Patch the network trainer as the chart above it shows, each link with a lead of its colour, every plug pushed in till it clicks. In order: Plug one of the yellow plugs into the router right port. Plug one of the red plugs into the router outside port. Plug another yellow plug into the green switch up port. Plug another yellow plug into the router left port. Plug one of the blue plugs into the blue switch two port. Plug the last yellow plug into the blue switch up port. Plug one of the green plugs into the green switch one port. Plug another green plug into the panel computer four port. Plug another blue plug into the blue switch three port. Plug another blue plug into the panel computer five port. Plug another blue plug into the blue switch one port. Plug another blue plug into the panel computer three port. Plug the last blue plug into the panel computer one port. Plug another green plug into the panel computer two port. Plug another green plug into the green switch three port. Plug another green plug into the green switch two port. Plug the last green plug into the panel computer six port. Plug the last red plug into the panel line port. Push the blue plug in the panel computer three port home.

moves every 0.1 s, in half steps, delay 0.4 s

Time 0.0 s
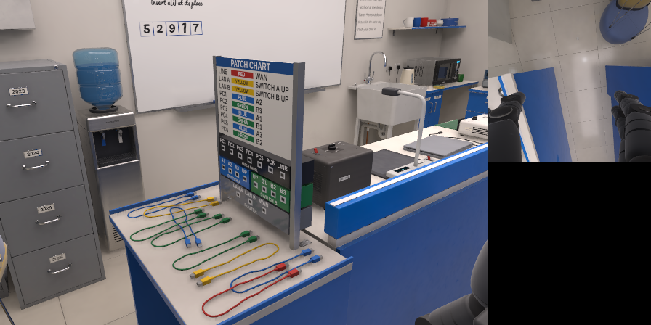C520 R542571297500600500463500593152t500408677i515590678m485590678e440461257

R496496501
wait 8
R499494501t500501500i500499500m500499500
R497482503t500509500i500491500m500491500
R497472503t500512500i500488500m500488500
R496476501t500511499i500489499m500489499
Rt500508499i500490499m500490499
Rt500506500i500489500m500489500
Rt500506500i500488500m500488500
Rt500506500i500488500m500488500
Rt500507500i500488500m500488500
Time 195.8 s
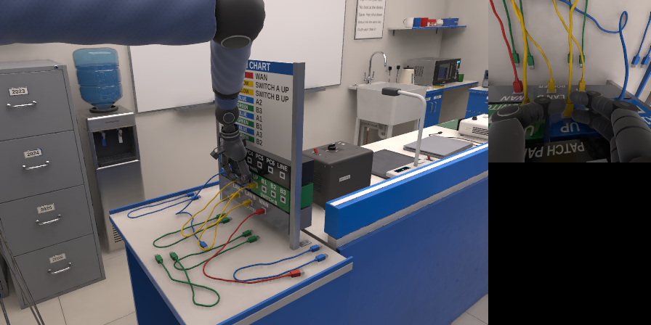C520 R488624553510596525445485582005t500483660i515509662m485514661e488491435

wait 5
Rt500521486
Rt500516490i500488491m500488493
Rt500504496i500502496m500499497
Rt500494499i500512498m500507499
Rt500492500i500514499m500509500
Rt500492500
R496498498t500496500i500505500m500504500
Rt500499500m500501500
hold
hold
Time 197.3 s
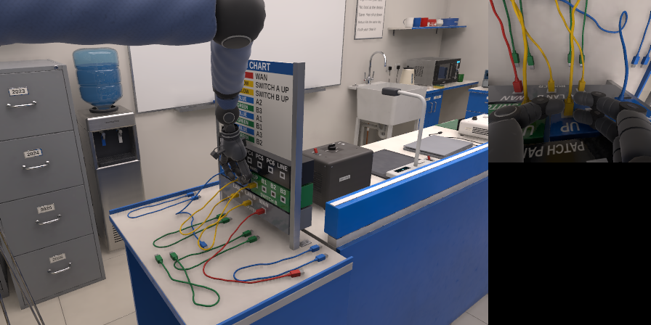C520 R488624553510596525445485582017t500479659i515518660m485519660e488491435

hold
R496496500
R490492497
R479486488
R466482479
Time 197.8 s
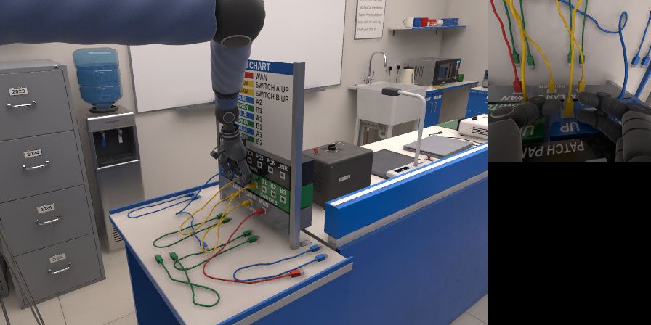C520 R488624553510596524445485582024t500476658i515523660m485523660e488491435

R448480466498496499500
R436478453499488497500e508482470
R428482443497476496500e507480463
R425488435495462496500e507482459
R426496433494452495500e506486461
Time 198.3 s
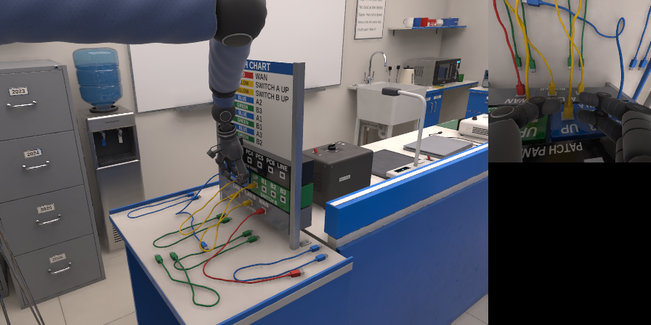C520 R484622550510596525445485582024t500476659i515523660m485523660e489490433

R430500433494448495500e505488462
R432508434494444495500e504492464
R437514434495442493500e503494466
R442514436496442494500e503494466
R444520437496442494500
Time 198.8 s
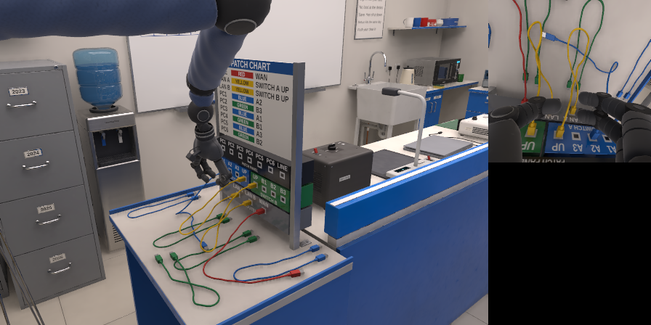C520 R466619535508597525424490565024t500476659i515523660m485523660e491484423

R445524435496442494500
R446528433496442494500
R447532434498444495500e504544446
R447538434500444496500e503554439
R448546433501448494500e502550445
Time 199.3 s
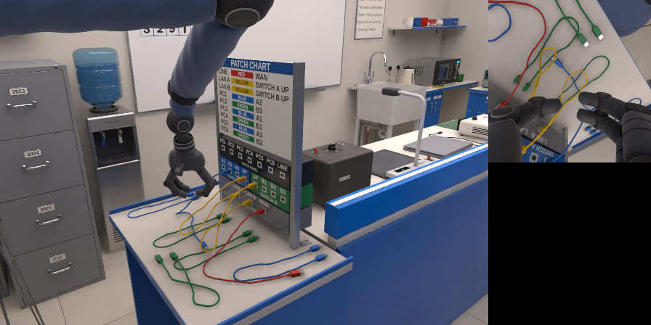C520 R450623517502597524402497518024t500476659i515523660m485523660e492482414

R450552433501452494500e498570437
R457554443502464496500e493574437
R464556451501476498500
R477546469501488498500
R486540482500496500500
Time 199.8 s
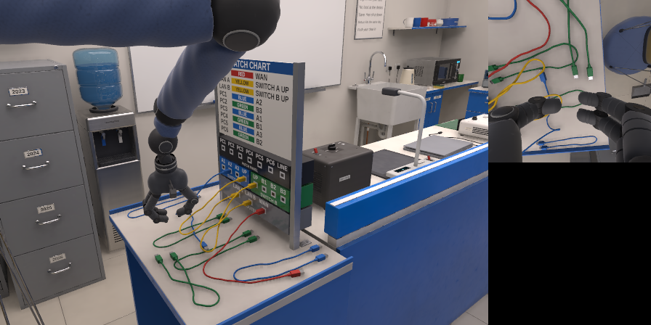C520 R436633499495597522406503466024t500476659i515523660m485523660e492492403

R493524492
R496512498
R497504501
R497500501
hold
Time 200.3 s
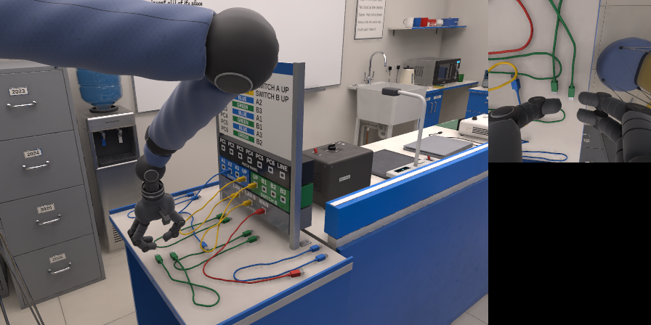C520 R428647488493597522415506448025t500476659i515523660m485523660e491506394

hold
R496506505501500498500
R494514508500500496500
R490524511502500492500
R490532511503500488500
R490538506503498490500e492548498
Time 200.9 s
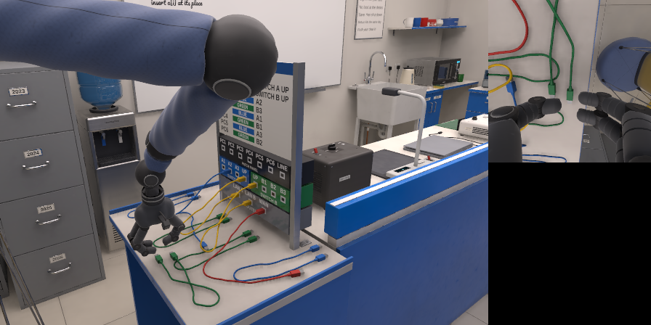C520 R428649487493597522415505448025t500476659i515523660m485523660e490508393

R493536505504498493500e487556480
R495532502e488546479
R497526501
R497518501
R497512501
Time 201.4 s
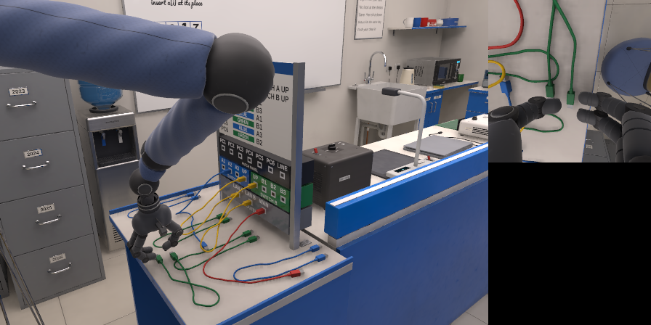C520 R427656490499597523416512448025t500476659i515523660m485523660e489515398

R497506501
R498502499
hold
Ri500500501
Rt500501500
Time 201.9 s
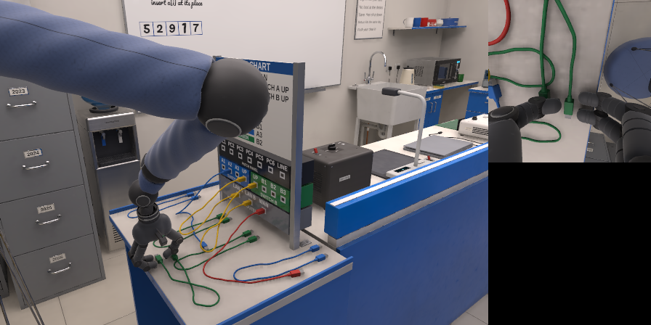C520 R427663490500597525416514448025t500476659i515523660m485523660e488523396

hold
R497500501
Ri500501502
Rt500504500i500497501m500496500
Rt500505500i500496501m500495500
R498500499i500496501m500495500
Rt500503500i500496501m500495500
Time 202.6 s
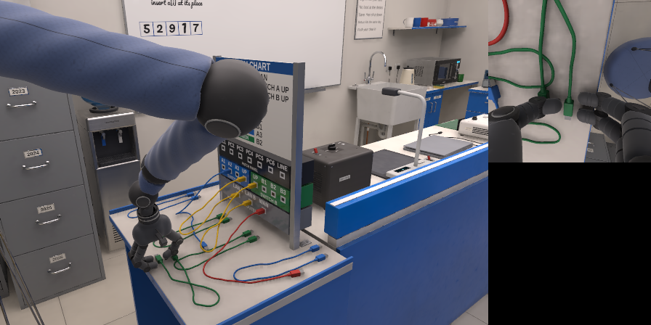C520 R427663490501597524416514448023t500476659i515522659m485523660e488523396

Rt500503500i500496501m500495500
Rt500503500i500495500m500495500
Rt500498500i500495500m500500499
Ri500495500m500501499
Ri500495500
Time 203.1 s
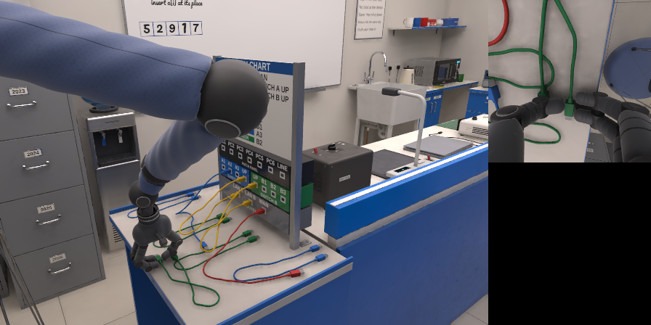C520 R427663490501597524416514448013t500481659i515517660m485517660e488523396

R497500501t500503498i500499499m500498499
Rt500505498i500500499m500496499
Ri500500499
hold
R496500500
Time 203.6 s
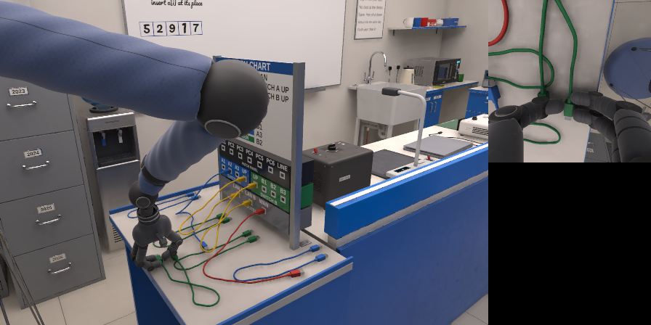C520 R427663490501597525416514448010t500480659i515510660m485516660e488523395

Rt500504498i500498499m500496499
Rt500505498
hold
Rt500506498i500497499m500495498
hold
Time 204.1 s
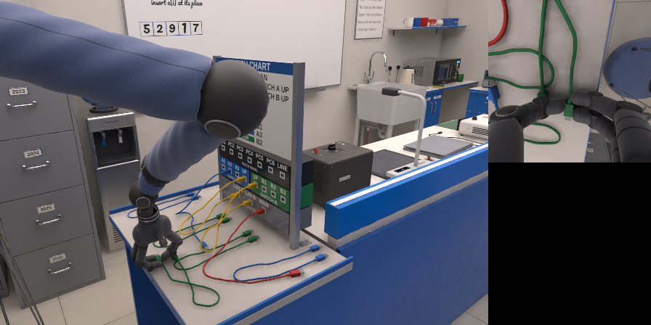C520 R427664490501597525416514448008t500482658i515511659m485515660e487523395

Rt500507497i500496498m500494498
hold
hold
R497490501t500508496i500494497m500493497
R497482501t500509496
R501466498i500493497m500492497
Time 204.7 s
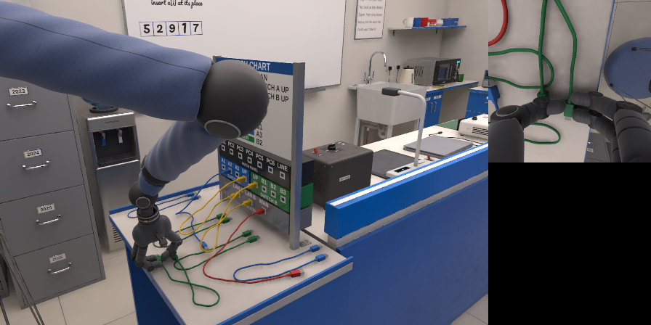C520 R427664490500597525416514448008t500483658i515511659m485515660e487523395

R506452492500502500500t500509495i500492496m500491495
R514438485500506500500t500510495m500490495
R523432476499510502500i500491495e506448456
R535426470499520502500m500489495e505442444
R546426465500532504500t500511494i500490494m500489494e499442428
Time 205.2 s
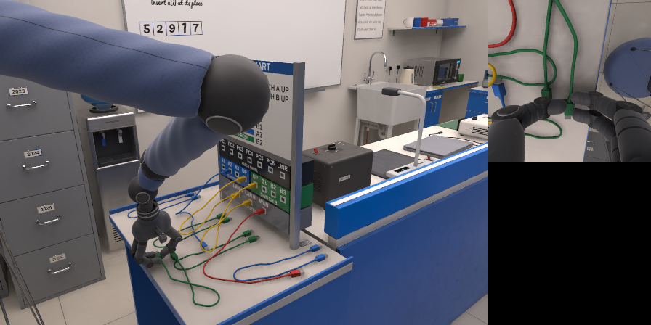C520 R427659489501597525416514448007t500484658i515511660m485515661e488521394

R552428465501540507500
R556432467501544507500t500511494i500496499m500485492
R560436473499546506500
R562442482501548507500t500511494i500497499m500482490
R566448492501550507500e492464458
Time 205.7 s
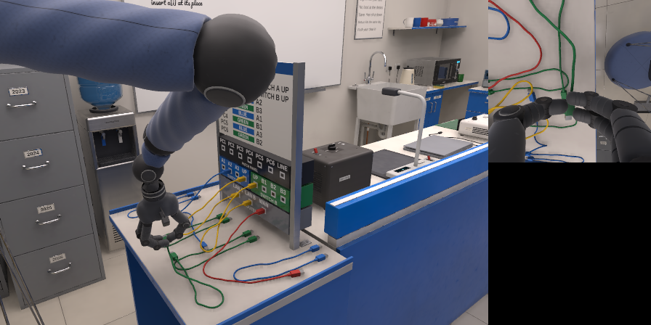C520 R437640482503597525407512465001t500486658i515503656m485517662e489508381

R570452503501550507500t500511494i500496498m500480488e495466473
R571458519503550508500e497476488
R569466532504550506500i500496498m500478487e503482504
R564472547504550506500
R560480558504550506500t500512494i500495498m500477486
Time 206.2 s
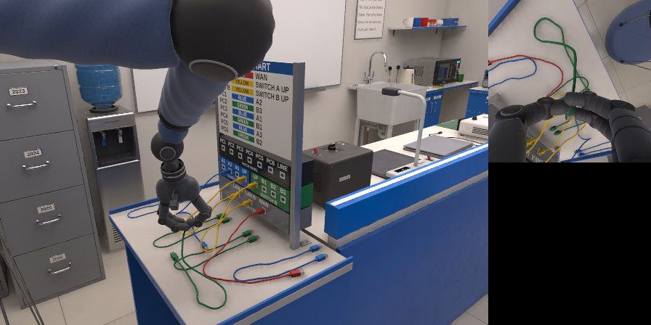C520 R454625476507597524400505509000t500489656i515501655m485518664e487497365

R553490568504550506500
R550494576506548505500i500494497m500476484e513506560
R546500580506544505500e511510568
R543504581506540505500t500513494i500494497m500474483e509512573
R541510585505536504500e508520580
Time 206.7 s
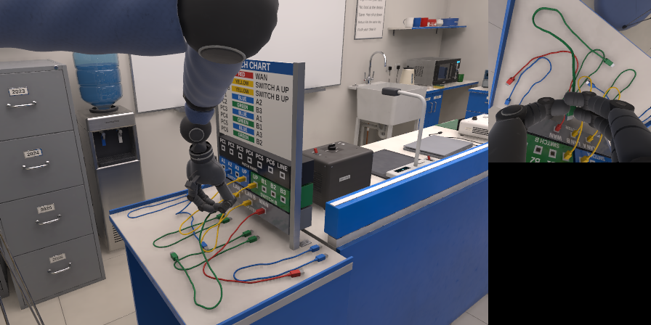C520 R473618488511597524415496553000t500490656i515500656m485518665e488492369

R543512585504528502500t500514493i500493496m500473482e507520577
R541514576503516499500e504520564
R536514562e501514556
R530510544i500492496m500472480
R522508528
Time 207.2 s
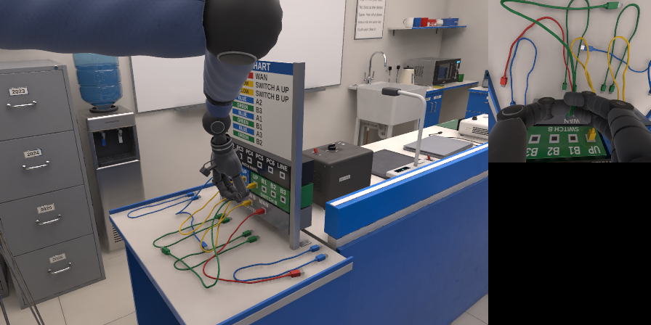C520 R486620510514596523441489580000t500490657i515500656m485518665e491494389

R514504516
R506502510
hold
hold
hold
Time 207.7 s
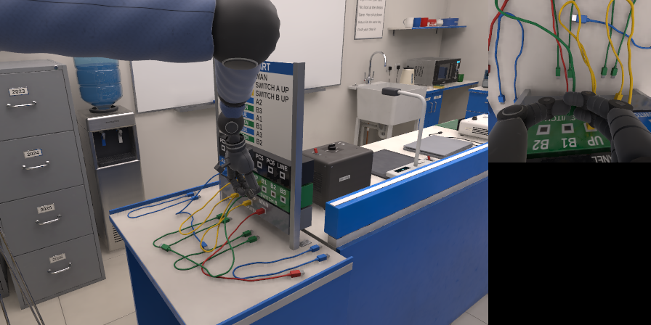C520 R495624523515596523445489583000t500490657i515499656m485518665e492497403

hold
Rt500513494m500471479
R495496497
R486496491
R473498482
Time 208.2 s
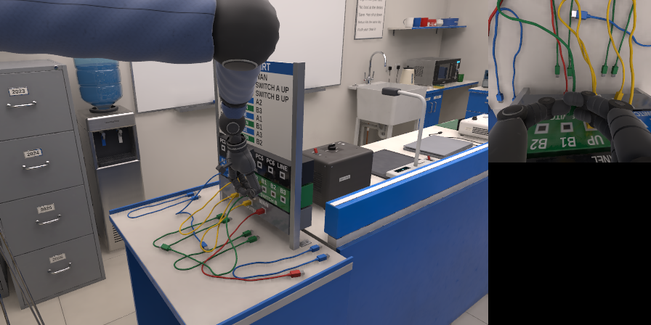C520 R496625524515596523445489583000t500490657i515499656m485518665e492498405

R460498472
R450498460500492500500e499498466
R442500445496478500500
R440502440492464498500
R444504442493454496500
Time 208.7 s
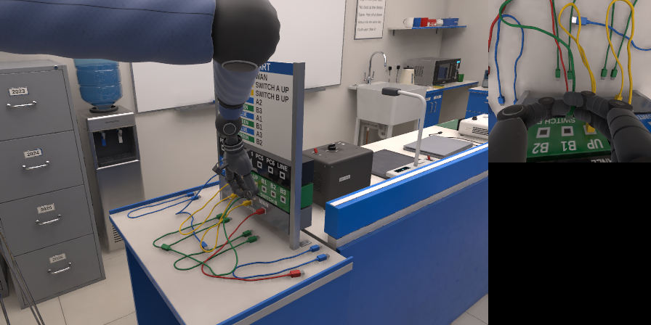C520 R492625521515596523445489583000t500490657i515499656m485518665e492498403

R451506445493446496500t500513494i500493495m500471478e497490456
R457508448490442497500
R459506451490440497500
R459508451493440496500
R462508450495440497500e495492464
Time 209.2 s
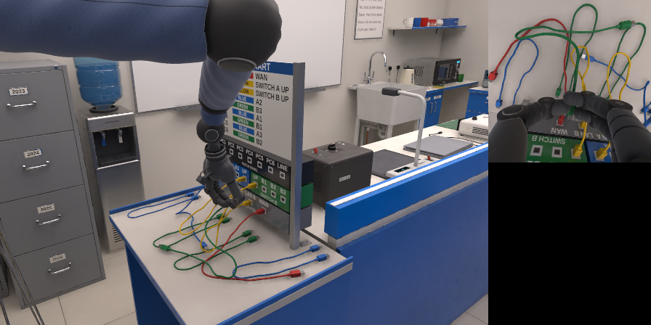C520 R478626506511597523423494564000t500490657i515499656m485518665e491497392

R466512452496438498500e494494466
R466512455496438498500e496494467
R466514455496438498500m500471477
R467516457498438499500
R466520455500438500500
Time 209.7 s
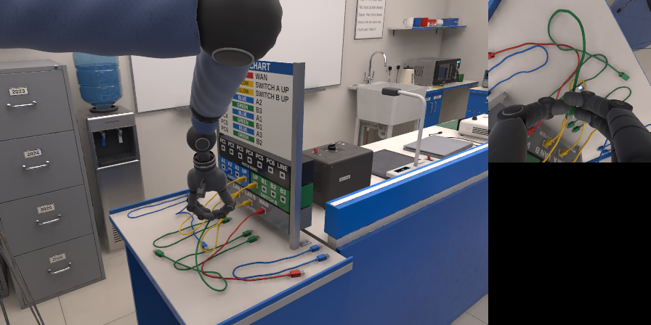C520 R468629492502598520401499513000t500490658i515499656m485518665e491494383

R467524453501438498500e493506472
R467528453503440499500e494504477
R468532456504440500500t500512495m500470476e492516471
R468540456504440500500e487542463
R470550456504444500500e488546465
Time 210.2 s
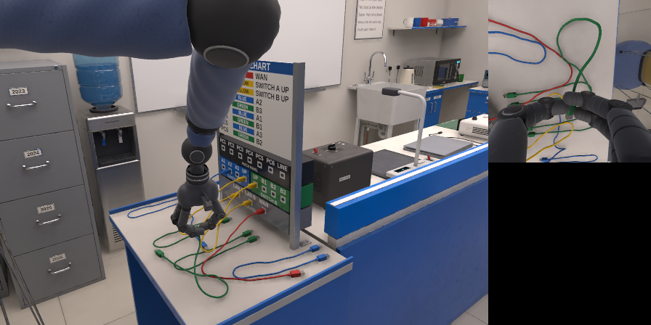C520 R459634480492598518410501456000t500489658i515499656m485518665e489494375

R474560458506448501500
R478566467504462500500
R482564478503480499500
R488554488e489552490
R493542492t500515492m500471477e487550485
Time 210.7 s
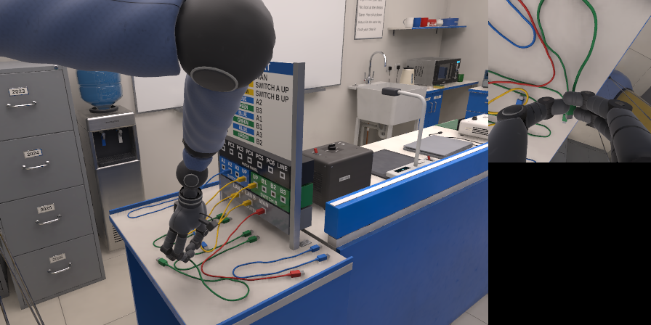C520 R451646468484597515445504416000t500489659i515499657m485518665e487500368

R495528496
R499522497m500473481
R498518499t500521485m500477490
hold
hold
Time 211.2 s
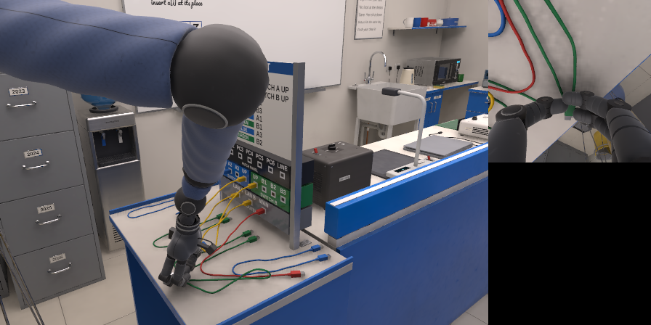C520 R448660463481597515457506410000t500486661i515498657m485517661e485511365

hold
hold
hold
hold
R496508500
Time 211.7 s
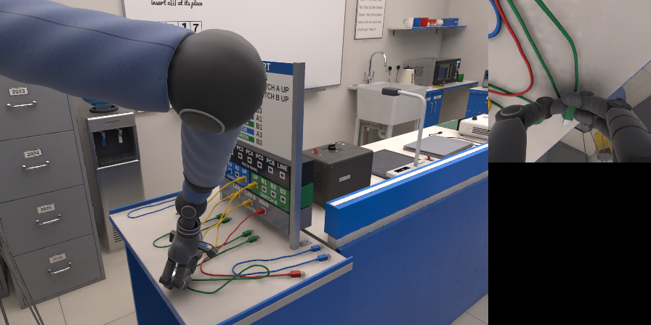C520 R449661463481597515457506410000t500486660i515497656m485517661e485512365

hold
R497498501500500500500
hold
hold
Rt500519486m500475486
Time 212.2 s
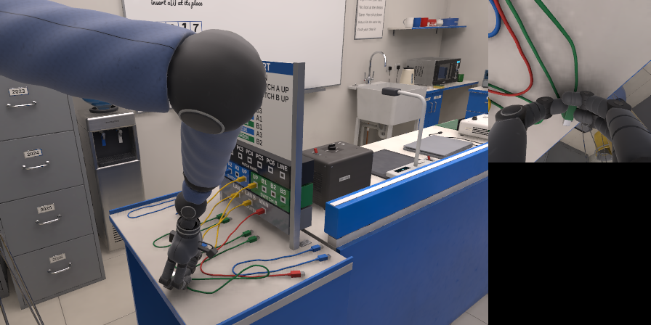C520 R448661463481597516457506410000t500486660i515497656m485518661e485513365

R497496501
Rt500519486i500493495m500474484
Rt500515490i500495496m500479489
Rt500505497i500498499m500493497
Rt500499500i500501500m500501500
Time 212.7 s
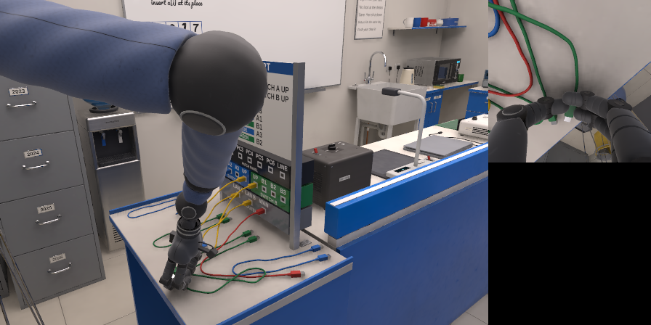C520 R448662463481597516457506410000t500488660i515498656m485518664e485513365

Rt500497500i500503500m500502500
Rt500495500i500504500m500504500
Rt500492500i500513501m500507499
Rt500489499i500520502m500509497
Rt500493499i500518503m500504497
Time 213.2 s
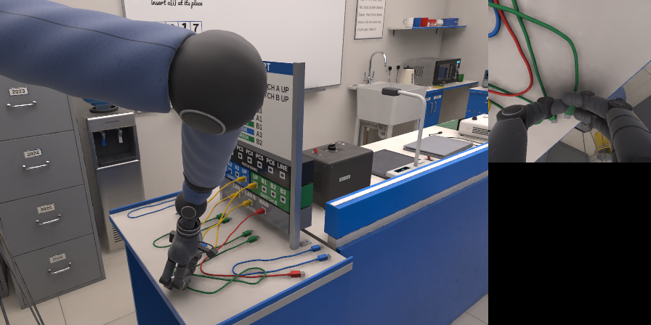C520 R448661463481597516457506410000t500487660i515499657m485517664e485513365

Rm500499498
hold
Ri500502501
hold
hold
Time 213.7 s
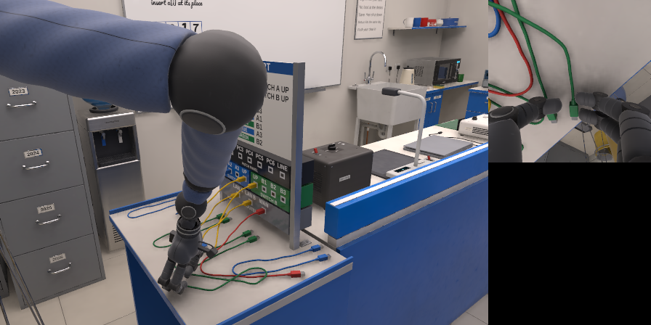C520 R448661463481597516457506410024t500476659i515519659m485526661e485512365

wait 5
R497500501
R496510500498500499500
R494518499495500497500
R494516499
R497512501
Rm500505506
Rm500506507
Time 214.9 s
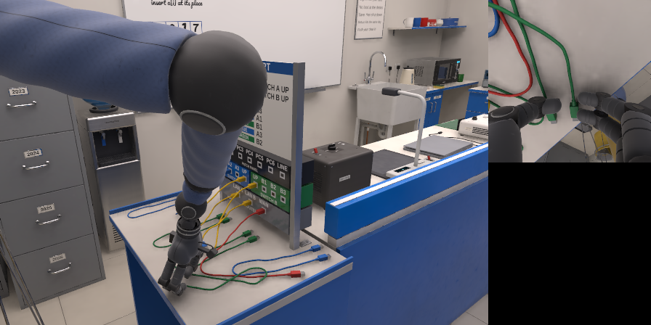C520 R448662463481597515457506410024t500475659i515522660m485522659e485513365

Rm500507508
R497502501m500508509
R496496500m500509510
R488498497503498499500m500509509
R480502495503496499500m500510508
R480508495501496498500
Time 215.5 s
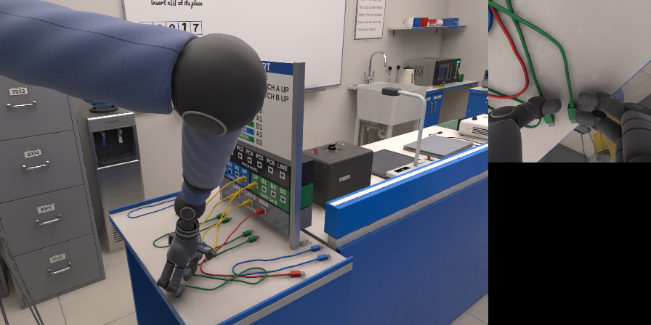C520 R448663463482597513457504410022t500476659i515522660m485519655e485514367

R487508498501496498500m500500499
R494506499m500495495
R496506500m500494495
R496506500i500502502m500497497
R497506501502500501500
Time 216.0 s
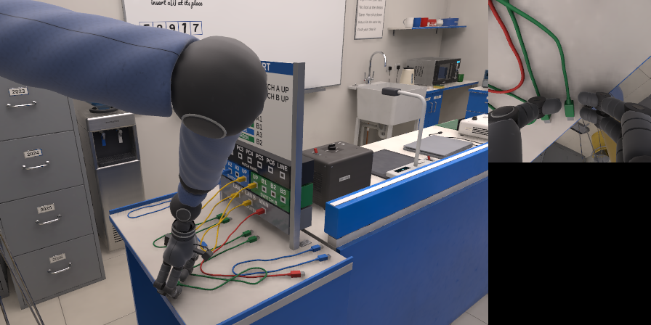C520 R445664462482597513460505409027t500476659i515522660m485528665e485514366

Ri500503503
R497504501i500504504
hold
Ri500504505
Rt500505500i500500504m500496500
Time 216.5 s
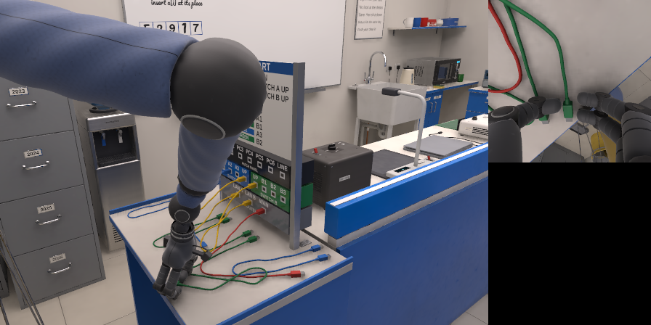C520 R445664462482597513460505408023t500475659i515521658m485523660e485515367

R496502500i500498502m500495500
Rt500505499i500497502
R497500501t500504500i500497502m500495500
Rt500499500i500497502m500501500
Ri500497502m500501500
R497500501i500497501
Ri500496501
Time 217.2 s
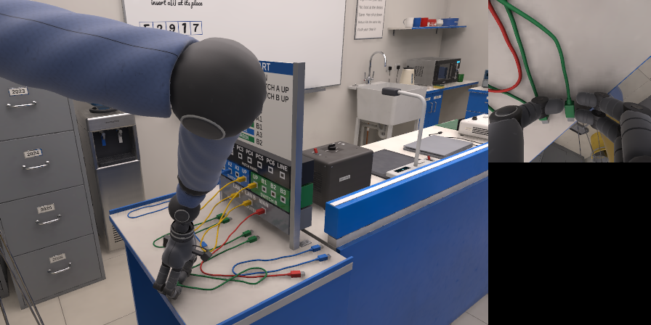C520 R445664461482597513460505408016t500480659i515519658m485519660e485515367

Ri500496501
Ri500496501
R497498501i500496501
Ri500496501
R499500502t500502500i500501501m500499500
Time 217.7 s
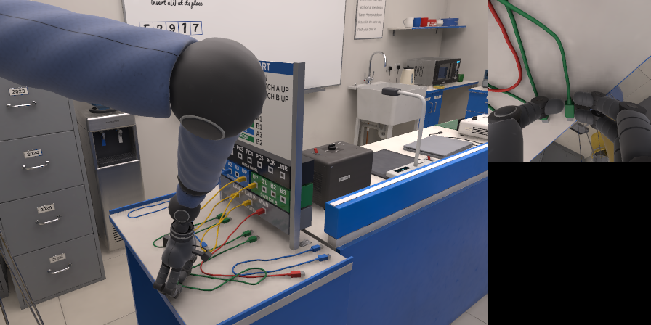C520 R445664462482597514460506408014t500479659i515514659m485519660e485515366

Rt500506497i500499499m500496498
Rt500510494i500496497m500492496
R498500499t500513493i500492496m500489495
Rm500490496
hold
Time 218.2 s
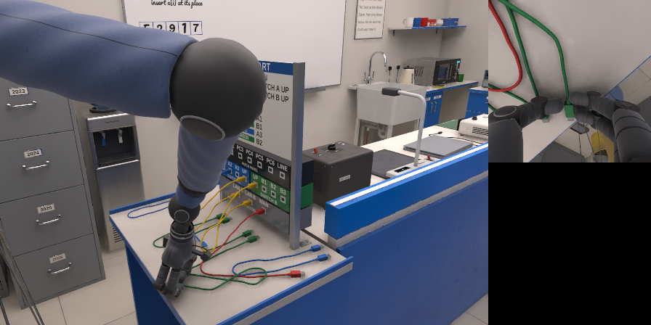C520 R445664462482597514460506408012t500479659i515509659m485519660e485515366

hold
Ri500491496
hold
hold
hold
hold
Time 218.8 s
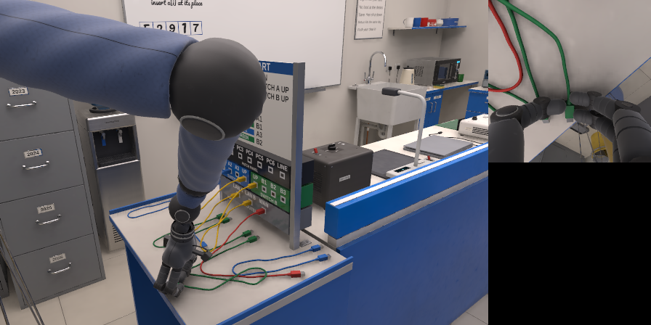C520 R445664462482597514460506408007t500483657i515509659m485517660e485515366

R497490501t500516491i500487493m500486493
R497482501t500517490i500486492m500485492
R500466504t500516491i500487493m500486493
R504452511500502500500t500513493i500489495m500488495
R510438520498512499500m500489495
R517432528496526500500
R524432538496540500500t500514492i500488493m500488494e506470510
R527438544494550499500t500517490i500486491m500487493e509472518
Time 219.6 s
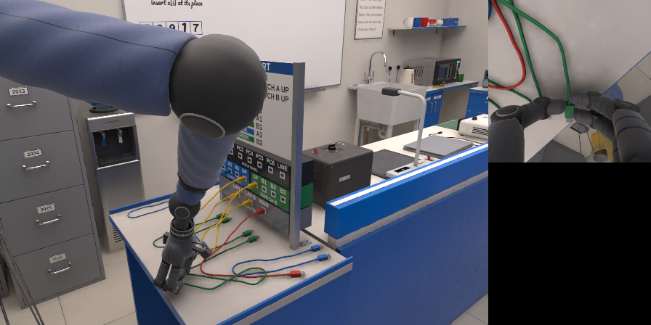C520 R445661462482597514460506408006t500483658i515509659m485516660e485513365

R529446550494558499500t500518489i500484491m500486493e508482520
R527454549495560502500t500519488i500483490m500485492e506490519
R528460547497560501500t500519488e506492521
R529464545497562501500m500484492e506492519
R531466546499562502500e506492525
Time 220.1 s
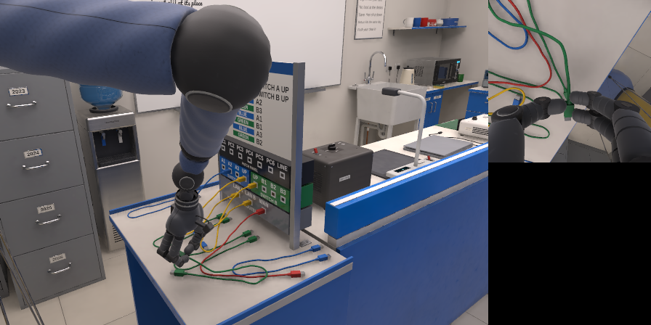C520 R451644470486598516437503423006t500483659i515509661m485515659e486505366

R529470545499562502500
R529472545500562500500
R531472546502562501500
R531476546504562502500
R533478547504562502500
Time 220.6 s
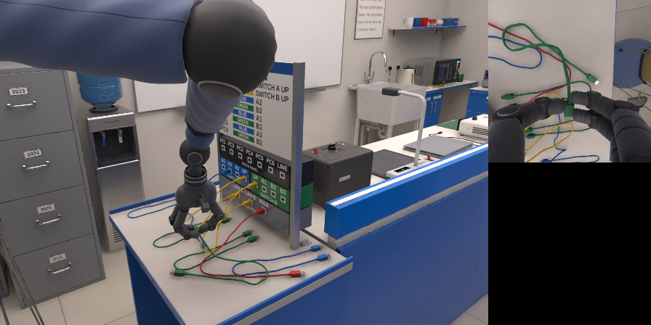C520 R460634483494598518405500469005t500484659i515509661m485515660e488502373

R534480548505562503500e504502533
R535480551507562504500e504500533
R540480555508560502500
R543482557508558502500
R549486559508556502500
